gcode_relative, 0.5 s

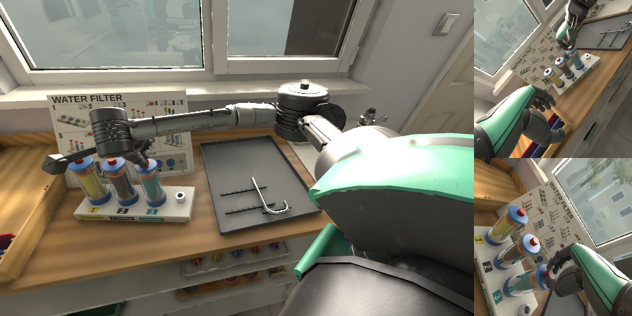R 527 -182 194, 11 -28 -95, 96 -23 18, 12, tips 15 34 124, 24 61 125, 6 61 125, -10 43 56, -22 42 51. L 496 154 261, -1 0 -100, -58 81 0, 50, tips 15 -14 124, 21 -79 125, 4 -79 125, -12 -80 122, -27 -82 109. Base. Head -45 37. Camera 93 -62 541, 52 -57 -64, -71 -70 5

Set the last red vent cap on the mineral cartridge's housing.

T1 G91 G1 X0.0 Y0.0 Z0.0 A0.0 B0.0 C0.0 S18.9
T1 M100 (thumb) -1.2 -12.1 2.2
T1 M100 (index) 1.2 6.9 1.5
T1 M100 (middle) 0.0 6.8 1.3
T2 G91 G1 X0.0 Y0.0 Z0.0 A0.0 B0.0 C0.0 S50.2
